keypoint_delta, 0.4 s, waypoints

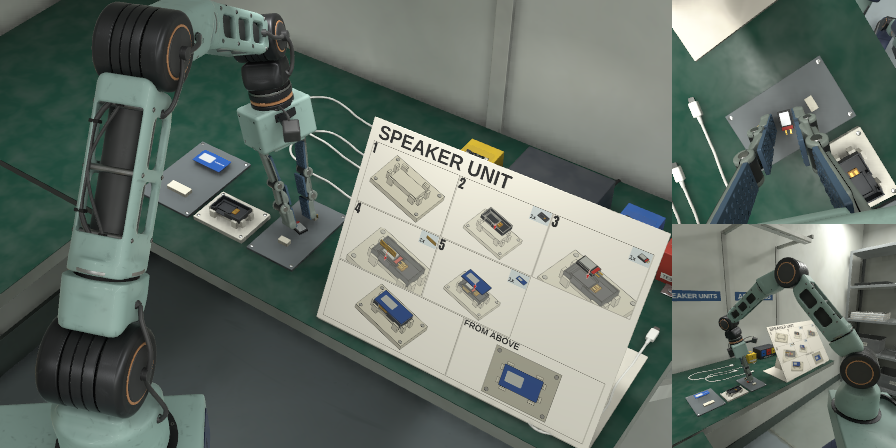R -82 1136 1278, 16 96 -21, -81 0 -59, 23. Base. Camera 1179, -1 67 74, 100 2 0

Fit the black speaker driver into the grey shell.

R500514500503499502495499498 B500500500
